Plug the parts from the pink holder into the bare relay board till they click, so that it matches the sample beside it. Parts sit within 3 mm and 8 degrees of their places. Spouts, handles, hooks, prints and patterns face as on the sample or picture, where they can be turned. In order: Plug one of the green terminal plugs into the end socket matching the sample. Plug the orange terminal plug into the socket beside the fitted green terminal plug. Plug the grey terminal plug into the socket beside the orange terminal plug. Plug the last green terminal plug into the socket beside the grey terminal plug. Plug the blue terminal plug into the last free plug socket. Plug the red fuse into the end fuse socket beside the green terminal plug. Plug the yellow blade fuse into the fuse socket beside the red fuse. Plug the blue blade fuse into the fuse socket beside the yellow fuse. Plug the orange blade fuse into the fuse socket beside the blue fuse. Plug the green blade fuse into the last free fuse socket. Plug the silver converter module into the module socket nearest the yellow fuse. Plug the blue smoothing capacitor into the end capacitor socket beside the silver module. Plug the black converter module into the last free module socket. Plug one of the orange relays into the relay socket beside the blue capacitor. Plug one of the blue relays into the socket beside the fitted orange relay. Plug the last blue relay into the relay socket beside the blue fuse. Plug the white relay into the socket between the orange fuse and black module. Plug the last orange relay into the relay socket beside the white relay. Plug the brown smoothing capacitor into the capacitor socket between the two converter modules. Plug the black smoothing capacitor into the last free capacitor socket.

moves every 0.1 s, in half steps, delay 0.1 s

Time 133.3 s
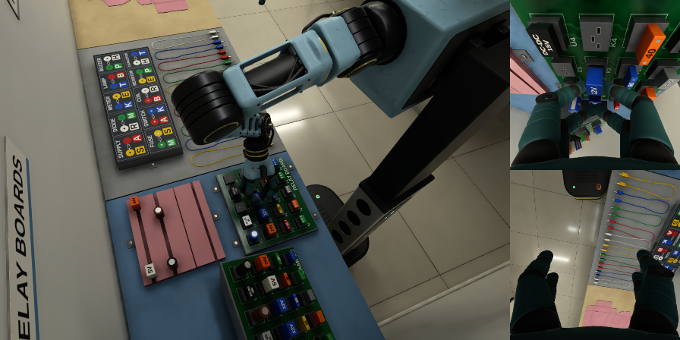C558 R529625473500600500416500445112t519434631i519566631m481566631r481434631e603581487 L524704351514585449594505535013t519514629i519484631m481496626r481505627e492598337

hold
hold
L502500499t500482492i500530484m500520487r500479487
L502496499t500501500i500501500m500499500r500499500
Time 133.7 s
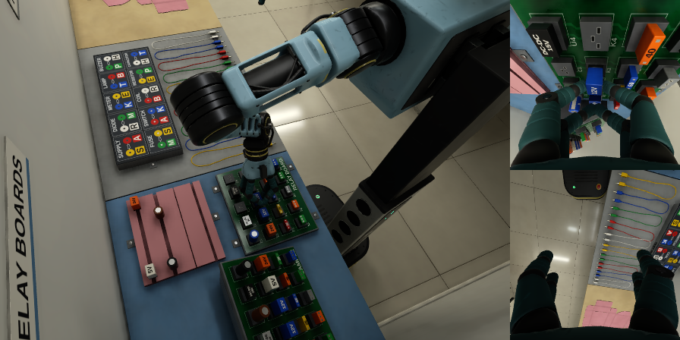C558 R529625473500600500416500445112t519434631i519566631m481566631r481434631e603580487 L524704351514585449594505534013t519514629i519484631m481495627r481505627e492598337

L502482499t500502500i500498500m500498500r500502500
L496466495t500504500i500496500m500496500r500504500
L472454477
L444456453
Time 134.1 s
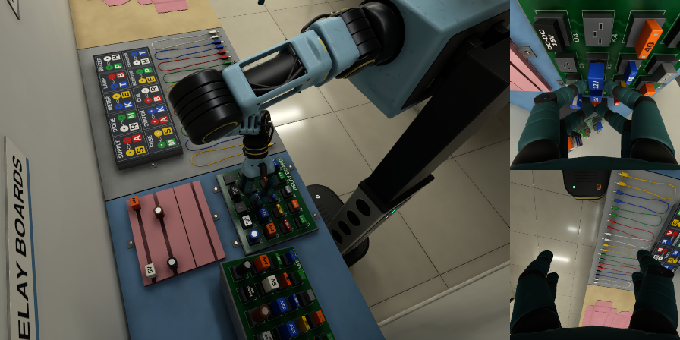C558 R528625473500600500416500445112t519434631i519566631m481566631r481434631e603580487 L523700350514585449594505535021t519518630i519481631m481492627r481508627e492596336

L417466432i500498499m500494501r500507501
L404478422t500501501i500499500m500491503r500509503e526428469
L396486419502500499500t500502501i500499500m500490503r500510503e524442476
L396492417t500502501e521460482
